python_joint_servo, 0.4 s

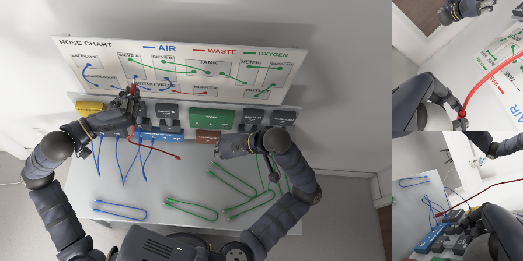R joints 86 55 -29 109 118 -101 -41, 407 -225 545, 42 7 -90, -17 99 0, 26, tips 15 19 124, 15 75 125, 6 44 74, -10 40 66, -22 39 59. L joints 105 29 -36 101 81 -63 -63, 483 35 800, 94 -34 0, 34 94 -1, 1, tips 15 -34 124, 16 -56 126, 6 -45 63, -10 -43 56, -22 -42 51. Torso joints 815. Base. Camera 69 -112 1442, 42 -2 -91, -5 -100 -1
right.servo_j([1.505, 0.957, -0.500, 1.902, 2.056, -1.762, -0.711])
right.gripper.move(0.026)
right.move_thumb(0.015, 0.019, 0.124)
right.move_index(0.015, 0.075, 0.125)
right.move_middle(0.006, 0.044, 0.074)
right.move_ring(-0.010, 0.040, 0.066)
right.move_little(-0.022, 0.039, 0.059)
left.servo_j([1.837, 0.511, -0.624, 1.758, 1.421, -1.105, -1.101])
left.gripper.move(0.001)
left.move_thumb(0.015, -0.034, 0.124)
left.move_index(0.016, -0.056, 0.126)
left.move_middle(0.006, -0.045, 0.063)
left.move_ring(-0.010, -0.043, 0.056)
left.move_little(-0.022, -0.042, 0.051)
torso.move(0.815)
base.move(0.000, 0.000, 0.000)

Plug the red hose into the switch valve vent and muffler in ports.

right.move_index(0.015, 0.076, 0.125)
right.move_middle(0.007, 0.044, 0.074)
right.move_little(-0.021, 0.039, 0.059)
left.gripper.move(0.000)
left.move_thumb(0.020, -0.063, 0.111)
left.move_index(0.022, -0.027, 0.110)
left.move_ring(-0.011, -0.043, 0.056)
